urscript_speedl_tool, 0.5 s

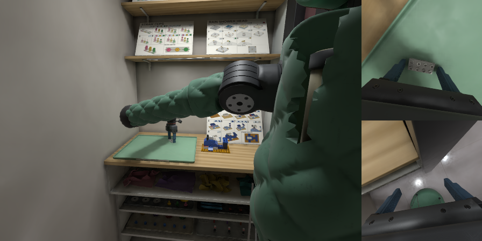R 586 447 780, 11 94 32, 95 0 -32, 110. L -69 453 1326, 0 100 0, 45 0 -89, 80. Base. Camera 472, 0 22 98, 100 0 0

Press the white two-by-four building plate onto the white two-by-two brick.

speedl(in_tool([0.000, 0.000, 0.000, 0.00, 0.00, 0.00]), a=5) # right
rq_move(0) # right
speedl(in_tool([0.001, 0.000, -0.017, 0.00, 0.00, 0.00]), a=5) # left
rq_move(134) # left
set_base([0.000, 0.000, 0.000])
